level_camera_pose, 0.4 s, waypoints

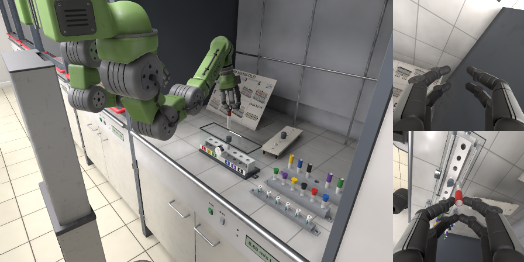R 154 441 1067, 22 97 -10, 44 0 90, 11, tips 18 -12 147, 18 15 146, -18 7 144, -18 -7 144. L -194 429 1403, 18 91 39, -92 1 40, 29, tips 18 22 147, 18 -23 146, -18 -22 146, -18 22 146. Base. Camera 695, 0 46 89, 100 1 0
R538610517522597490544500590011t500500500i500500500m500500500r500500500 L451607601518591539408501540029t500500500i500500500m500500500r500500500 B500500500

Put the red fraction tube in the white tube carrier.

R521614529519597486560500580000t500508497i500489496m500497499r500503499 Lm500501499r500499499
